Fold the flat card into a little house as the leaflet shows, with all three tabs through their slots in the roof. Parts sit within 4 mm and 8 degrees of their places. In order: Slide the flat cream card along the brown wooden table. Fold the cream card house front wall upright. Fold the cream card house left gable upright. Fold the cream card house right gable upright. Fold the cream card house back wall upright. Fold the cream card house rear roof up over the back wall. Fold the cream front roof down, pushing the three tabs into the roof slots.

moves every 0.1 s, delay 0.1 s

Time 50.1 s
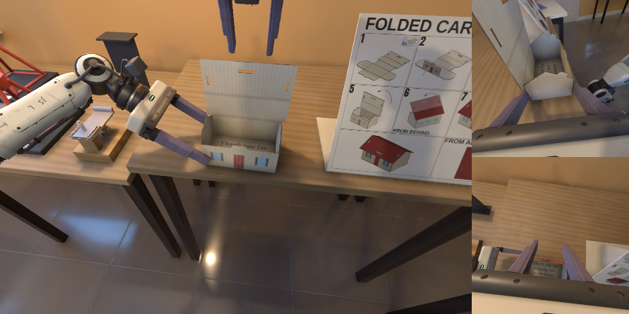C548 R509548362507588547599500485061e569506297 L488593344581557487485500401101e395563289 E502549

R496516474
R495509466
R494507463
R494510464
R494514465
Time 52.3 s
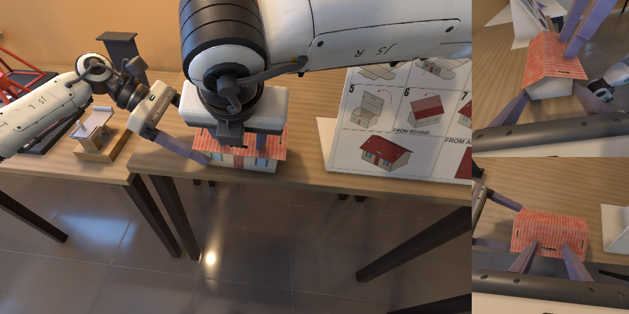C548 R504578330507587548599500485061e574515300 L488594344581558487484500401104e395563289 E502549

R500506502
R500504501
hold
hold
R500502500 L500500501500500500495
hold
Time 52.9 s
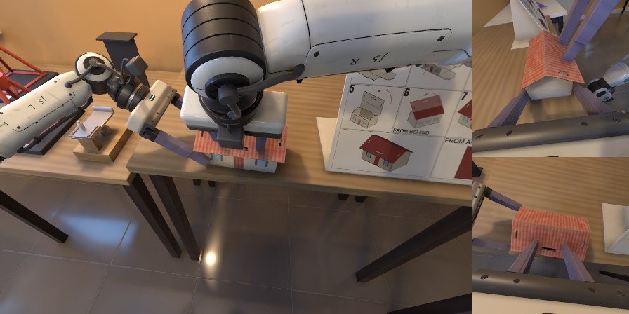C548 R504580330508587548599500485061e574516300 L488594344581558487484500401104e395563289 E502549

hold
hold
R500503500
R500504500
R500506501
R500508501
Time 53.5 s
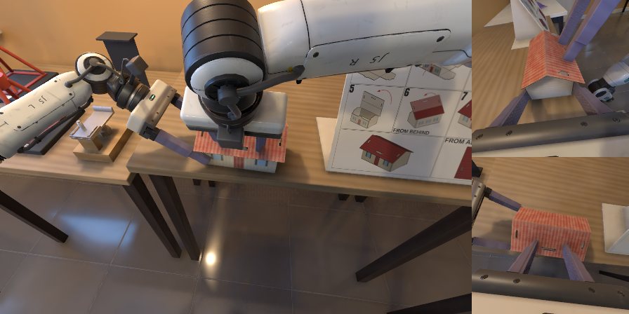C548 R504580330508587548599500485061e574516300 L488594344581558488485500401101e395563289 E502549

R500509501
R500511501
hold
R500511500
hold
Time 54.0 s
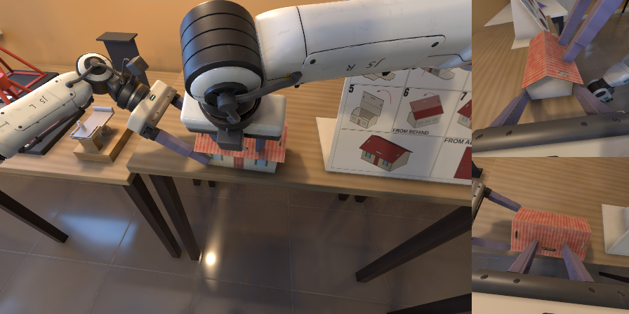C548 R504581331508586550599499485061e573517301 L488594345581558487485499401101e395563289 E502549

hold
R500504500 L501500500501500499527
R500496500
R501486500
R504478499499499501500
R513479496499496500500 L500500500500500500500
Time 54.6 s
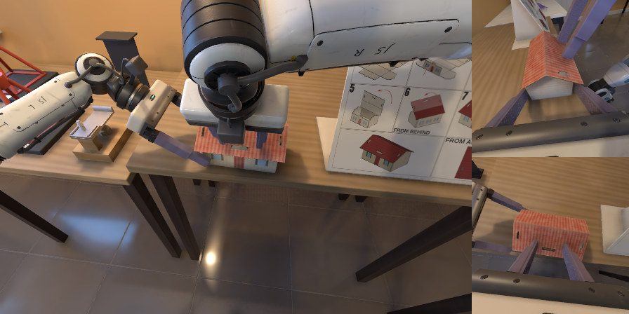C548 R504577330507587548599500485061e574515300 L489593344581557488485500401122e395563289 E502549

R523483493499492500500 L498499500
R530486490499490500500 L491494501
R532488489499489500500 L482487502
R532488489499488500500 L473480503500499502500
R533489488499489500500 L466475501500498504500
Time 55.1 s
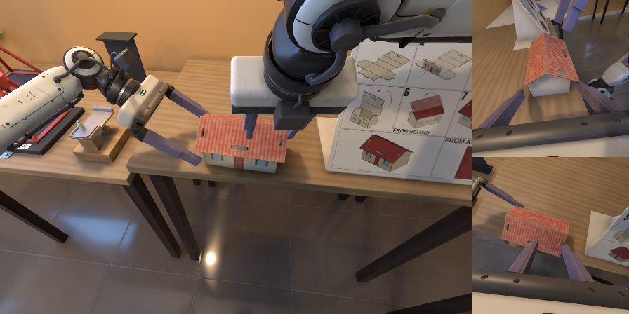C548 R518568326499588548600500502061e591513294 L483590345581558488485500401128e394562288 E502549

R533489488499489500500 L464471496500495507500
R532489489498489499500e539504473 L463469491500491511500
R529490490498490499500 L465469489500490513500
R525491491499492499500 L467472489499491512500
R519494493499494500500 L474479492499493510500
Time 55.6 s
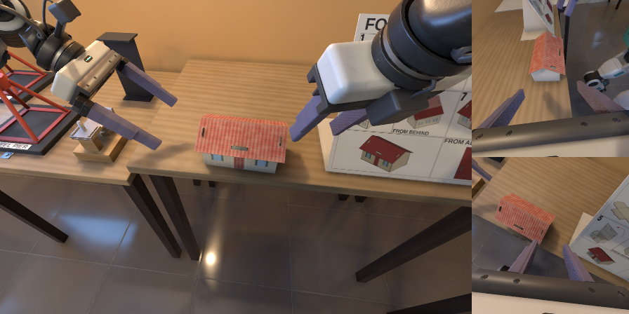C548 R535562320490589545598500522061e613517280 L464574341571571498499499400128e382551281 E502549

R513496496499496500500 L482484494499495507500
R507498498 L490492497
L497498499500499501500
hold
hold
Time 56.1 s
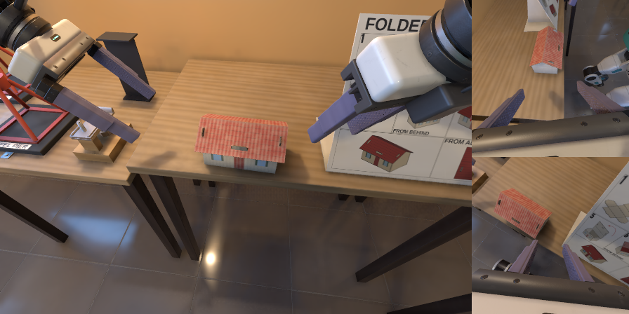C548 R540561318487589543596500527061e620519274 L457568339564577502506498400128e379545277 E502549

L500500500
hold
hold
hold
hold
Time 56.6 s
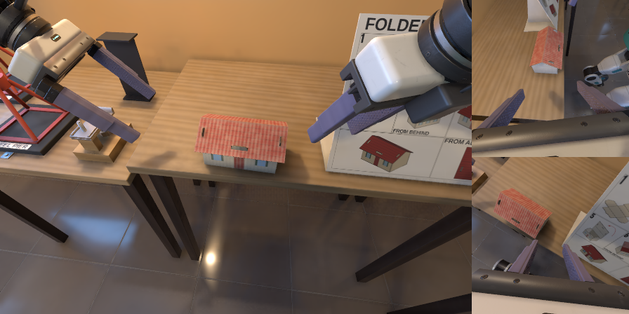C548 R540561318488589543596500527061e620519274 L457568339564577502506498400128e379545277 E502549

hold
hold
hold
hold
hold
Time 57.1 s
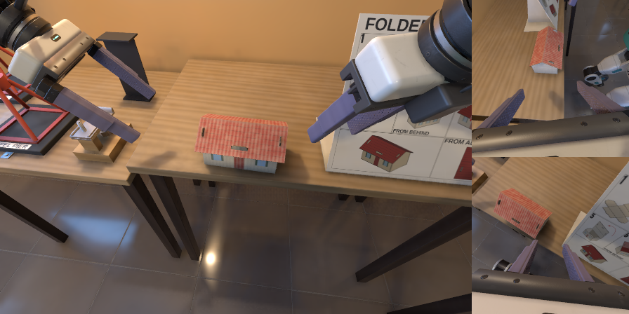C548 R540561318488589543596500527061e620519274 L457568339564577502506498400128e379545277 E502549

done
